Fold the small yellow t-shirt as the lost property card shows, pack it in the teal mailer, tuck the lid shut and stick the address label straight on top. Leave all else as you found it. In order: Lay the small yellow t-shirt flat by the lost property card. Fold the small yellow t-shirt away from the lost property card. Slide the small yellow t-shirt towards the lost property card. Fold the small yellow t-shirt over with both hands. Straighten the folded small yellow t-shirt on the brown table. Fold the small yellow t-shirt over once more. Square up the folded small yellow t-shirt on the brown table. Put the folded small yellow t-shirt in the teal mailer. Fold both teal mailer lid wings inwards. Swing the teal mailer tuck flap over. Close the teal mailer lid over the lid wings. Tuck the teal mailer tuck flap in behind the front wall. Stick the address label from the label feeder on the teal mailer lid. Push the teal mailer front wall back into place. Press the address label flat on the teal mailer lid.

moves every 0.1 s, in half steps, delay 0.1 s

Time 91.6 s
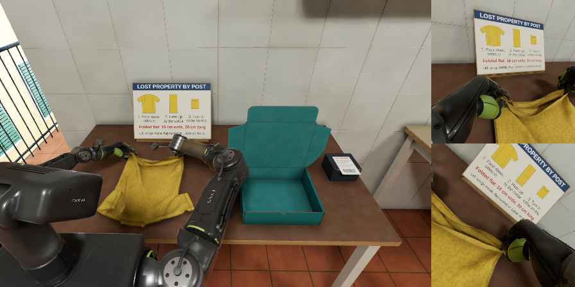C537 R459681465499599514493486599000t512554618i521552624m502558626r488549622l473551609e513617379 L401680466571570509499514401000t515447619i523441626m504444626r488450621l473448609e327644372

R511496473 L513498472 B513506501
R513498476 L511498477 B511505501
R510498479 L511496477 B509504500
R508498481 L508496481 B508504500
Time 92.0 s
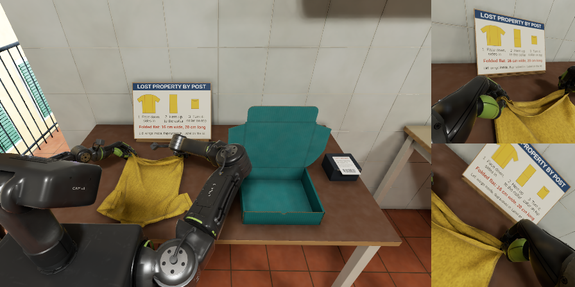C537 R459681465499599514493486599000t512554618i521552624m502558626r488549622l473551609e515616382 L401680466571570509499514401000t515447619i523441626m504444626r488450621l473448609e322642376

R506498485 L506498485 B506503500
R503498492 L503498492 B504502500
L503498494
hold
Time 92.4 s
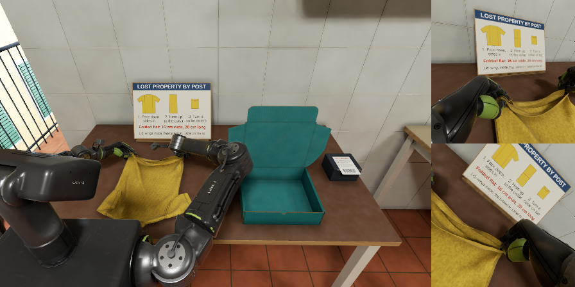C537 R459681465499599514493486599000t512554618i521552624m502558626r488549622l473551609e516615383 L401680466571570509499514401000t515447619i523441626m504444626r488450621l473448609e320641378

hold
hold
hold
hold
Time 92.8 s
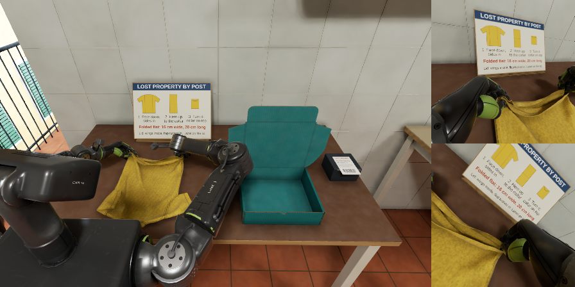C537 R459681465499599514493486599000t512554618i521552624m502558626r488549622l473551609e516615383 L401680466571570509499514401000t515447619i523441626m504444626r488450621l473448609e320641378

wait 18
R500500502498500500500 L500498498498500502500
R501502506496500500500 L500498500494500503500
R501504508492500499500 L502498502492500503500
R501504510490502499500 L502500504491500505500
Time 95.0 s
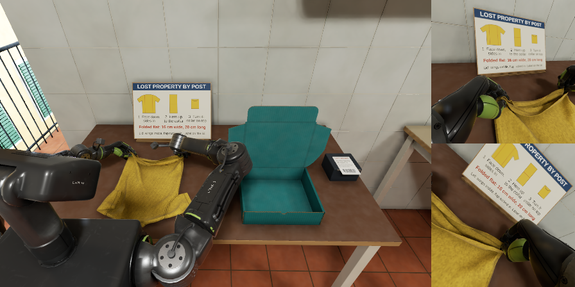C537 R459682466499599512493488599000t512554618i521552624m502558626r488549622l473551609e515616384 L401680466571570508499512401000t515447619i523441626m504444626r488450621l473448609e320641378

R500504514490502499500 L500500504491500507500
R500506514490500499500 L500500504489500507500
R500506514488500499500 L500500504489500507500
R500506516488500499500 L500500504489500507500t506474482
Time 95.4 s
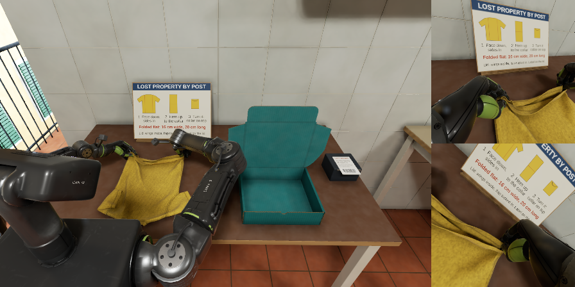C537 R459683469500600504493496600000t512554618i521552624m502558626r488549622l473551609e511617386 L401681467568574502499504400000t515447619i523441626m504444626r488450621l473448609e322640380

R500506516490502499500 L500500504489500507500
R502508514490502499500 L502500502489500505500
R499504512490500499500 L502500502489500505500
R501504510492500499500 L500498502491500505500
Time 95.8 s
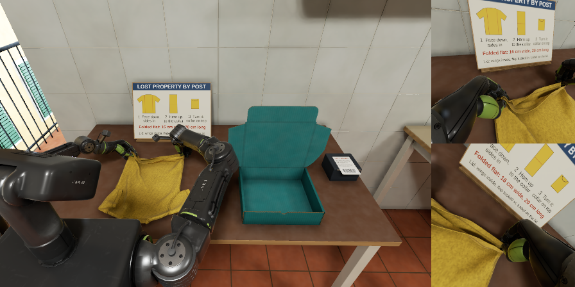C537 R459685472500600496494504600000t512554618i521552624m502558626r488549622l473551609e505619389 L401682468564577496499496400000t515447619i523440626m504444626r488450621l473448609e326638383

R501504508494500499500 L500498502494500505500
R501502506496500500500 L502498500496500504500
R500498502498500500500 L502500498
R502498498
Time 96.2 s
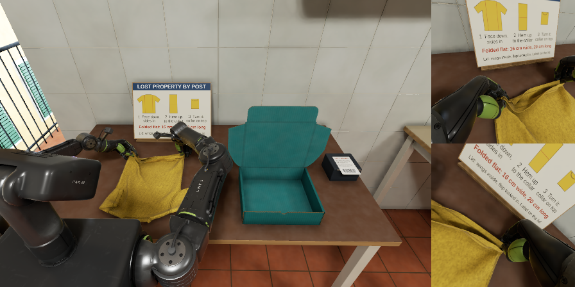C537 R459686474501600490494510599000t512554618i521552624m502558626r488549622l473551609e501622391 L401682469562578492499490400000t515447619i523440626m504444626r488450621l473448609e328637385

L500498498
hold
hold
hold
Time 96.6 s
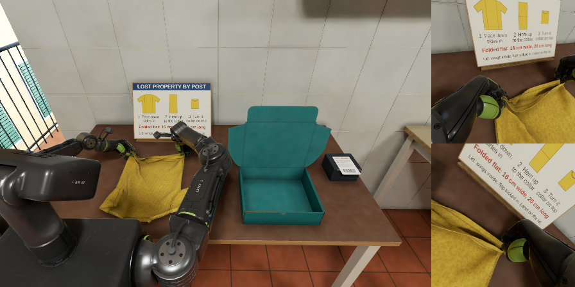C537 R459686474501599490494510599000t512554618i521552624m502558626r488549622l473551609e501622391 L401682469561578491499490401000t515447619i523440626m504444626r488450621l473448609e328637385

hold
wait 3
R500498498498500500500
hold
hold
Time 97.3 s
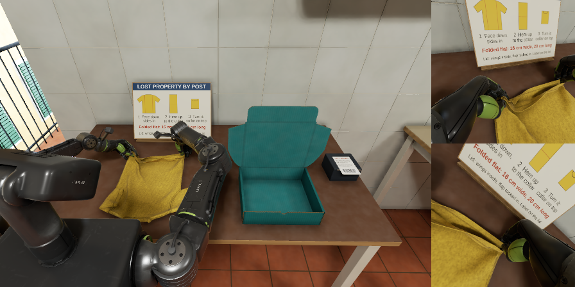C537 R459686475500599489494511599000t512554618i521552624m502558626r488549622l473551609e500622391 L401682469561578492499490400000t515447619i523440626m504444626r488450621l473448609e328637385

hold
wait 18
R502498500502500500500t508523485i498481490m503485493
R502498504t506509495i499490495m503491495r500504500l499504500
R501498506504500500500t504490504i499501500m502497498r500508500l500506500
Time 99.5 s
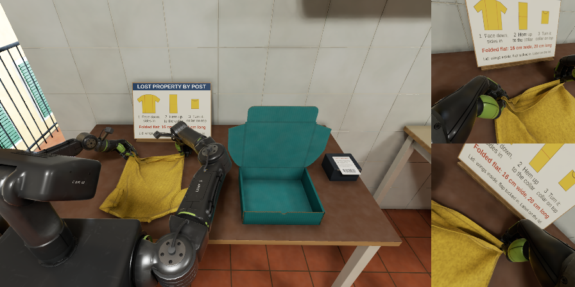C537 R459687475501599490494510599000t512554618i522552624m503558626r488549622l473551609e500622391 L401682469561578491499490400000t515447618i523440626m504444626r488450621l473448609e328637385

R499496508504500502500t503479506i500508501m501502499r500508500l499510500
R501496510504502502500t504476507i500510501m500503499r500509500l500507500
R503498510504502500500t505475506i500510501m500503499r500507500l500507500
R503498510506500499500t502488502m500504500r500506500l500506500
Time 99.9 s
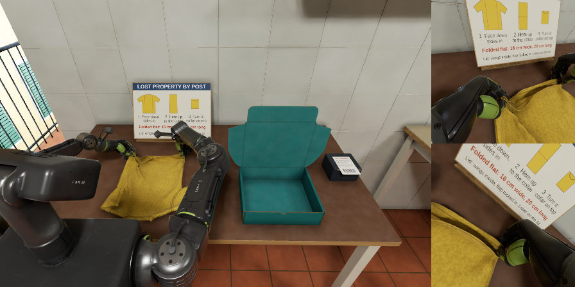C537 R459686477500600493495507600010t515535624i522560625m504560625r488559622l472561609e499623391 L401682469561578492499490400000t515447618i523440626m504444626r488450621l473448609e328637385

R503496512506500501500t500495500i499505500m500505500r500506500l500506500
R503496512508500501500t499500499i500502500
R503496510508500499500t499499499i500504500m500504500r500505500l500505500
R503496508508500499500m500503500
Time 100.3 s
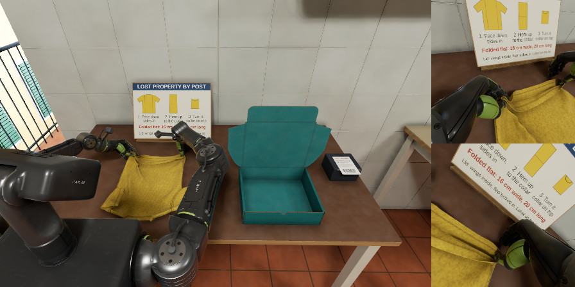C537 R460686480500600497495503600023t516527625i521565625m504565625r488566622l472567609e499623391 L401682469561578491499490400000t515447618i523440627m504444626r488450621l473448609e328637385

R503496510508500501500t500497500i500504500m500504500r500504500l500504500
R503494510508500501500i500502500r500502500
R505494508506500501500t500498500i500502500r500502500l500502500
R504496504m500501500
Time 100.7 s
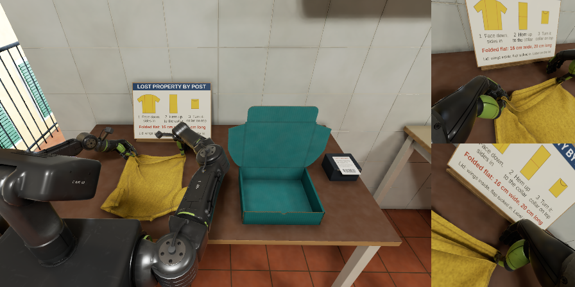C537 R460686483500600503495497600030t515525624i521569626m504570625r488570622l472572609e499624391 L401682469561578491499490400000t515447618i523440627m504444626r488450621l473448609e328637385

R502496502504500500500
Rt500499500
hold
R502498498
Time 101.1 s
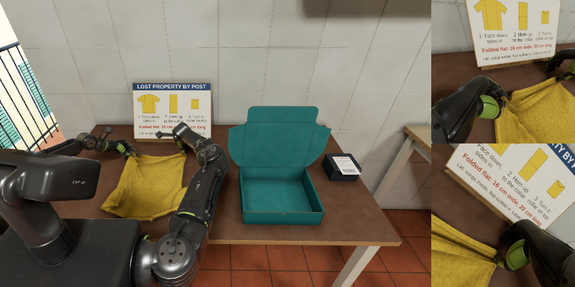C537 R460685484500600505495495600032t515523624i521570626m504570625r488571622l472572609e499624391 L401682469561578492499490400000t515447618i523440627m504444626r488450621l473448609e328637385

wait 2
R502488496504500502500l501501500
R502474496506498501500t500499500i500501500m500501500r500501500
R505460493510496501500
R503454490514494500500l500501500
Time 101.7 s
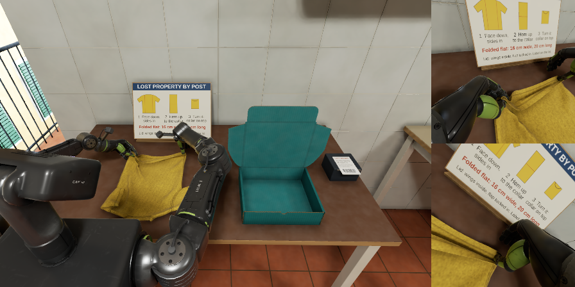C537 R461683484499600507494493600032t515523624i521570626m504570625r488571622l473573609e501622391 L401682469561578491499490401000t515447618i523440626m504444626r488450621l473448609e328637385

R502454486514494500500
R500456482510494503500
R497458476510494503500
R496460468510494501500e528472483
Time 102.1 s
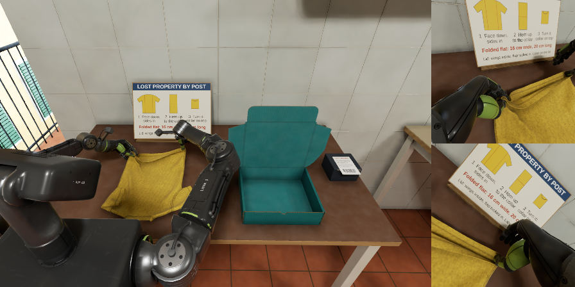C537 R461674482498599516490484598034t515522624i521571626m504571625r488572622l473574609e508617388 L401682469561578492499490400000t515447618i523440627m504444626r488450621l473448609e328637385

R494462460510494501500e530468479
R491466459508496501500
R490476465506496501500
R493484477504496502500
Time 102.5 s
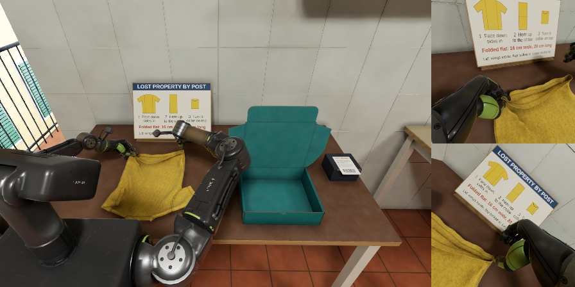C537 R459666475496597524486476596034t515522624i521571626m504571625r488572622l473574609e515610383 L401682469561578491499490400000t515447618i523440627m504444626r488450621l473448609e328637385

R496492486
R499496494500500500500
hold
hold
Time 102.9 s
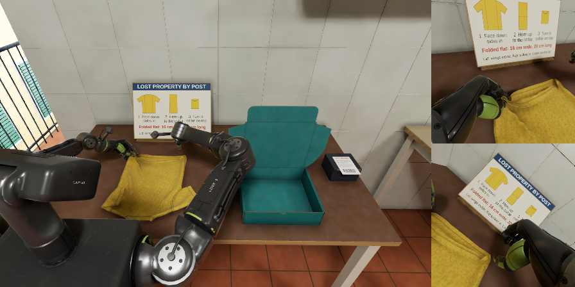C537 R458664472495597525485474595034t515522624i521571626m504571625r488572622l473574609e517609381 L401682469561578491499490401000t515447618i523440627m504444626r488450621l473448609e328637385

hold
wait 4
L500498500498502502500
L500500502499504506500
L502500504501506512500
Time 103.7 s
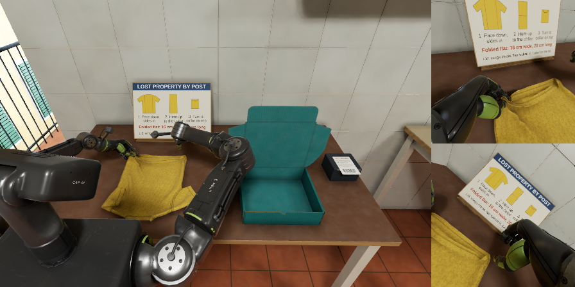C537 R458664472496597525485474595034t515522624i521571626m504571625r488572622l473574609e517609381 L401682469560579490498489401000t515447618i523440627m504444626r488450621l473448609e329637385

L501500506502506514500
L501500508502508514500
L501502508502508516500
L503502506502508516500
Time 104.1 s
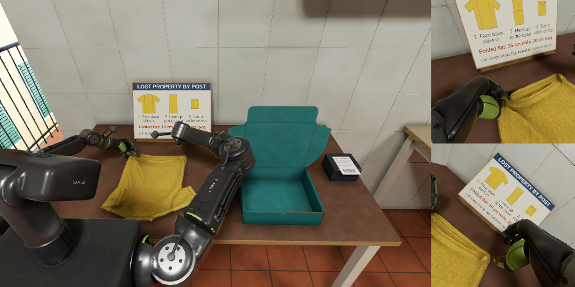C537 R458664472496597525485474595034t515522624i521571626m504571625r488572622l473574609e517609381 L400683471553584488495490401000t515447618i523440627m504444626r488450621l473448609e332636387

L501502506500506516500
L501502508500506516500
L501500508502506514500i496529486
L500500504501506512500
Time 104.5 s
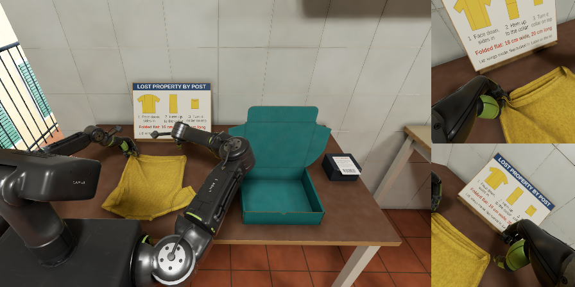C537 R458665472496597525485474595034t515522624i521571626m504571625r488572622l473574609e517609381 L400684473541590486490489401000t515447618i523440627m504444626r488450621l473448609e337634390

L500500502501504508500
L500500500
hold
hold
hold
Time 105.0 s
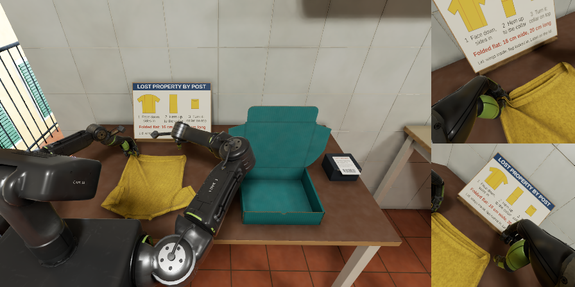C537 R459665472496597525485474595034t515522624i521571626m504571625r488572622l473574609e517609381 L400685474536592485488489401000t515447618i523440627m504444626r488450621l473448609e340634391

hold
hold
hold
L498500498
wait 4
L500496500502500502500
L500496502502500504500t504480488i496525489m500511494r500499500l499498500
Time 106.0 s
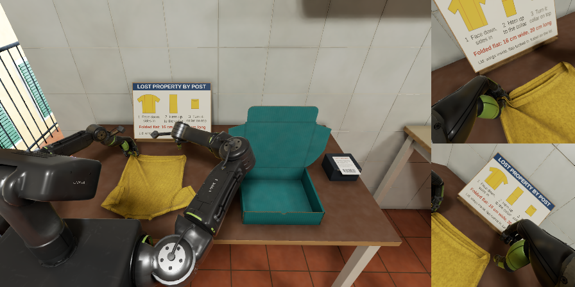C537 R459665472496597525485474595034t515522624i521571626m504571625r488572622l473574609e517609381 L400685474536592485488489401000t515447618i523440627m504444626r488450621l473448609e340634391

L503498506504500504500t502498499i497514495m500505497r499495500l499495500
L503498508504500504500t500516505i498502498m500497499r500491500l500493500
L503498508505500506500t500520506i498500499m501496500r500491500l500493500
L503496510505500506500t501523506i498499498m501495499r500493500l500493500e517490506
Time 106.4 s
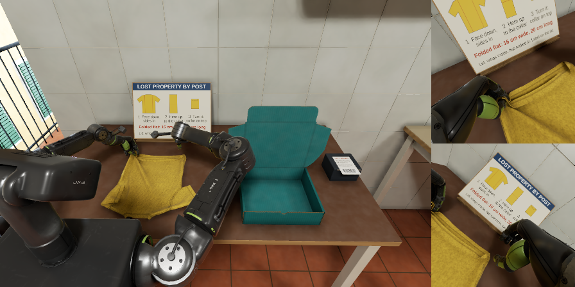C537 R459664472496597525485474595034t515522624i521571626m504571625r488572622l473574609e517609381 L400685475534593488488491401000t515449619i523440627m503443626r487446621l472444609e341633391

L501496512507500505500t500517503i499496500m501495500r500495500l500493500
L501496512507500505500t500507501i500495500m500496500r500495500l500494500
L501500508506500503500t500501500
L503498510506500503500t500500499i500497500m500497500r500496500l500496500
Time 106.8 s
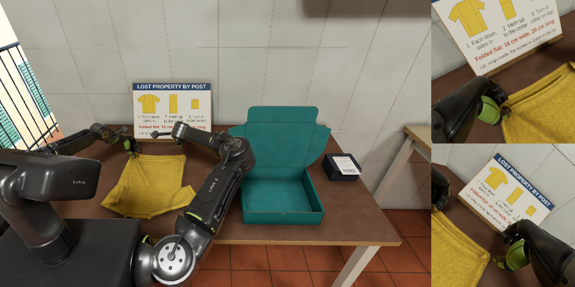C537 R459664472495597525485474595034t515522624i521571626m504571625r488572622l473574609e517609381 L400685478530595491488495401020t515472625i521438625m504437625r488438621l472436609e344632392

L501498510506500503500m500498500
L503496510506500503500t500502500i500497500m500497500r500497500l500497500
L501498510508500503500
L503496510508500503500t500503500i500497500m500497500r500497500l500497500
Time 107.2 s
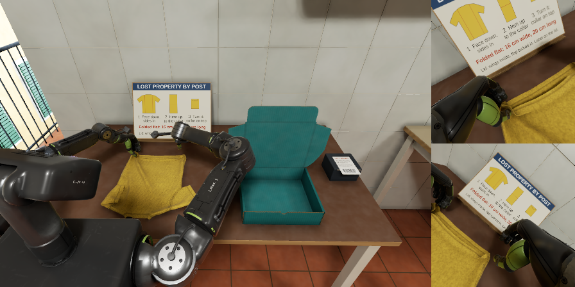C537 R459665472496597525485474595034t515522624i521571626m504571625r488572622l473574609e517609381 L401685481528596496488499401023t515472624i521435625m504434625r488434621l472432609e346632393

L503498510506500501500
L503496510506500503500t500503500i500498500m500497500r500498500l500497500
L501496508506500503500
L501496506506500501500i500498500r500498500
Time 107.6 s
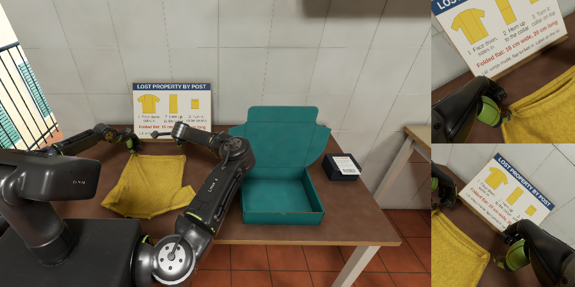C537 R459665472496597525485474595034t515522624i521571626m504571625r488572622l473574609e517609381 L401685484526597500488504401029t515475624i521432625m504431625r488431621l472429609e347632393

L500498504504500502500t500501500r500499500
L502498502
L502496500502500500500
hold
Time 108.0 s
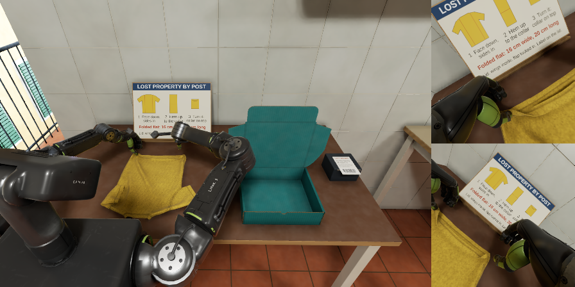C537 R459664472496597525485474595034t515522624i521571626m504571625r488572622l473574609e517609381 L401685485524597503488506401032t515476624i521430625m504430625r488429621l472428609e348632393

hold
hold
L498496498t500501500i500499500m500499500r500499500l500498500
L496488500506502503500t500502500i500498500m500498500r500498500
L494478501511506505500t500504500i500496500m500496500r500496500l500496500
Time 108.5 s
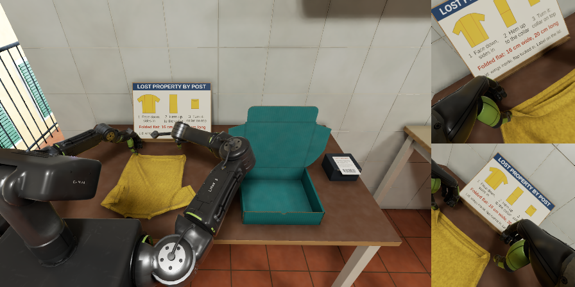C537 R459665472495597525485474595034t515522624i521571626m504571625r488572622l473574609e517609381 L401685486525597504488507401032t515477624i521429625m504430625r488429621l472427609e348632393

L490466499515512508500
L483460496517516510500t500503500i500497500m500497500r500497500l500497500
L479458490513520509500
L474460487507522507500t500502500m500498500r500498500l500498500
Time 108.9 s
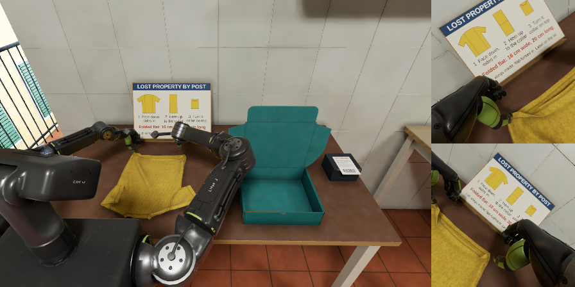C537 R459665472495597525485474595034t515522624i521571626m504571625r488572622l473574609e517609381 L399679486520597512480516403040t515480624i521426625m504426625r488425621l472423609e344630392

L471462479503524508500i500499500
L471466473503524508500
L473474477503518506500e472486487
L482482482500512504500e485490494
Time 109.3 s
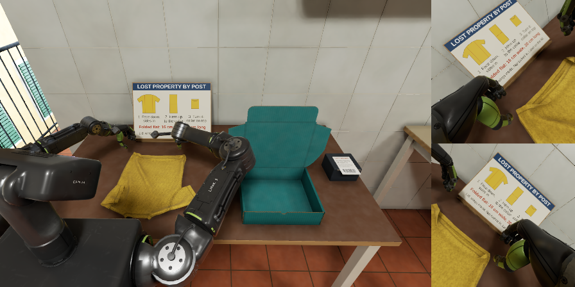C537 R459665472495597525485474595034t515522624i521571626m504571625r488572622l473574609e517609381 L393671483516598513462518409043t515482624i521424625m504424625r487423621l472422609e337628389

L491490489
hold
hold
hold
hold
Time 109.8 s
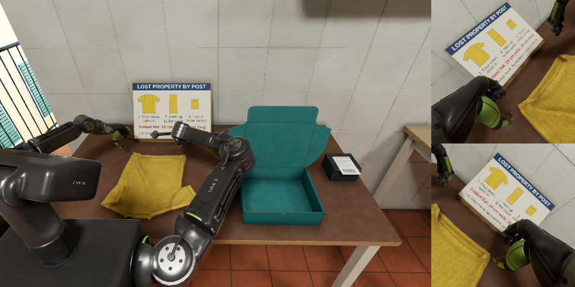C537 R459665472496597525485474595034t515522624i521571626m504571625r488572622l473574609e517609381 L391669480515598512457517411043t515482624i521424625m504424625r487423621l472422609e334626388

R498498498 L500498496
R494498499 L495498494 B500501498
R490498499500498500500 L489498495500498500500 B501501496
R486498500500496500500 L485498494 B501501493
R482498500500496500500 L481498492500496500500 B501502491
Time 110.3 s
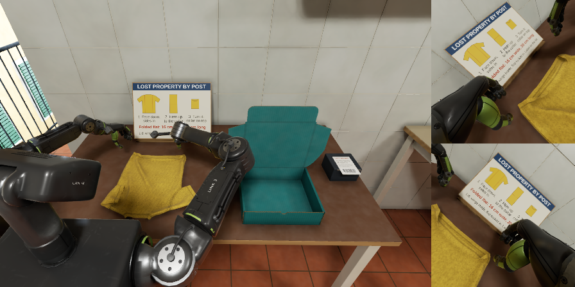C537 R458664472496597525485474595034t515522624i521571626m504571625r488572622l473574609e516609381 L390669480515598512457517411043t515482624i521424625m504424625r487423621l472422609e333626388

R480498500500496500500 L479498490500496500500 B501502489
R476496501500494500500 L473496489500494500500 B501502487
R472498501500494500500 L468496487500494500500 B501503485
R468498502502494500500 L466496486500494500500 B502504483
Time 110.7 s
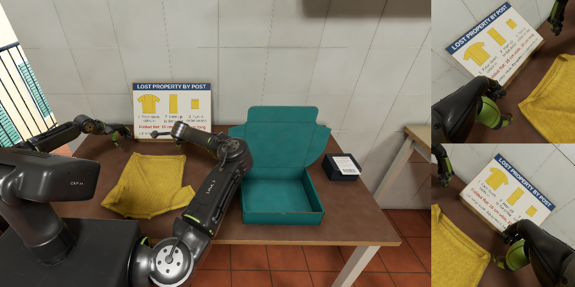C537 R458664472495597525484475595034t515522624i521571626m504571625r488572622l473574609e515610380 L390670480515598512457517411043t515482624i521424625m504424625r487423621l472422609e331626389

R464498504502492500500 L462498484500492500500 B502504482
R460498504500492500500 L460500484500492500500 B502504481
R460498502500492500500 L458498483500492500500 B502504479
R458496503500492500500 L456496483500492500500e470492481 B502504478
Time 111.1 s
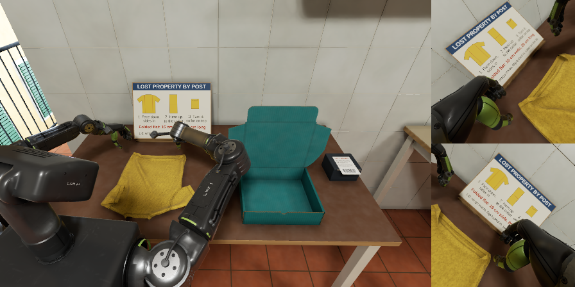C537 R457665472496597525485474595034t515522624i521571626m504571625r488572622l473574609e513610379 L390670480515598512457518411043t515482624i521424625m504424625r487423621l472422609e327626391

R458498505500490500500 L454498483500490500500 B502504477
R454498503500490500500 L454498481500490500500 B502504476
R454498503500490500500 L452498481500490500500 B503505476
R454498503502490502500 L452498481500490502500 B503505476
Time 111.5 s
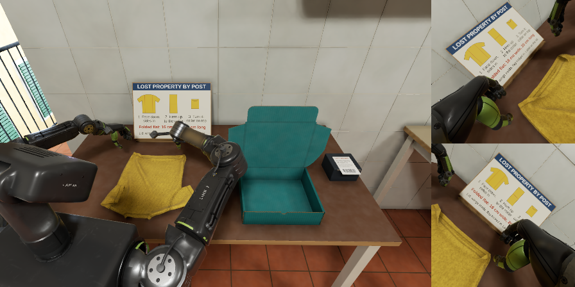C537 R458664472496597525484475595034t515522624i521571626m504571625r488572622l473574609e511611377 L390669480516598512458518411043t515482624i521424625m504424625r487423621l472422609e323625394

R454498505502490502500 L452498481498490500500 B502505476
R456498503500490500500 L454498481498492500500 B502504477
R458496503500492500500 L455496479500492500500 B502504477
R458498503500492500500 L456498481500490500500 B502504477
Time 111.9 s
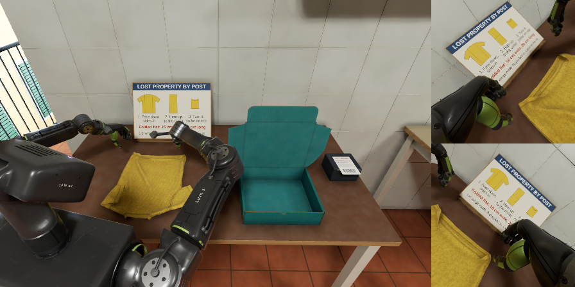C537 R457664472496597525484474595034t515522624i521571626m504571625r488572622l473574609e508612375 L389669480515598512458517411043t515482624i521424625m504424625r487423621l472422609e320625397

R460500502500492500500 L458498483500492500500 B502505478
R460498502500492500500 L458498485500492502500 B502505480
R464496504502492500500 L462498484500492502500 B502504481
R468496502502492500500 L466498486500492500500 B502503482
